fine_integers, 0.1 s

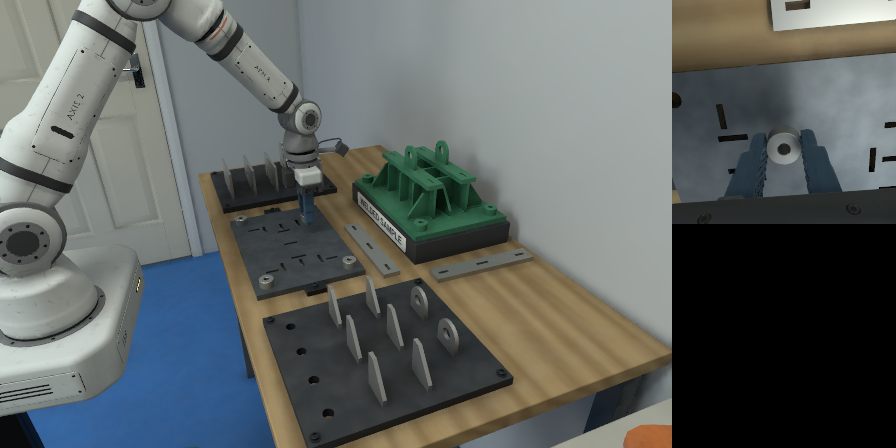R 529 223 44, 0 -1 -100, 14 -99 1, 27. Base. Camera 407 -709 527, 17 86 -48, 98 -22 -3
52864,22315,4371,31290,2144,-4,2713,0,0,0

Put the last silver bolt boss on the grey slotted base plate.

53850,27139,4081,31341,2152,20,0,0,0,-1
